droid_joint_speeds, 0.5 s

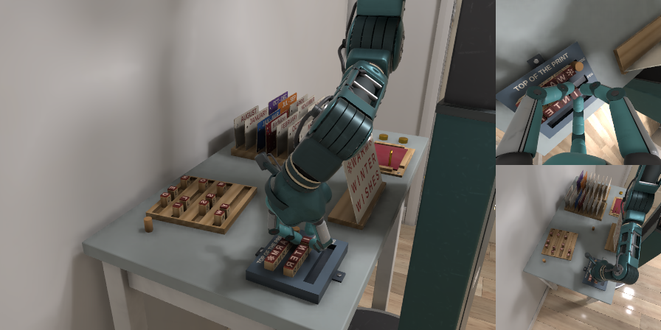R joints -104 14 69 -33 -90 -120, 59 304 49, 7 -43 -90, -79 -58 21, 14, tips 0 -17 152, 11 6 151, -15 9 152. Torso joints 825. Base. Camera -238 854 472, 55 -72 -43, -80 -60 -1

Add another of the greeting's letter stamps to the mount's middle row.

[0.00, 0.03, -0.08, 0.00, 0.04, 0.03, 1.00, 0.000, 0.000, 0.000, 0.000, 0.000, 0.000, 0.000, 0.000, 0.000, 0.000, 0.000, 0.000, 0.000]
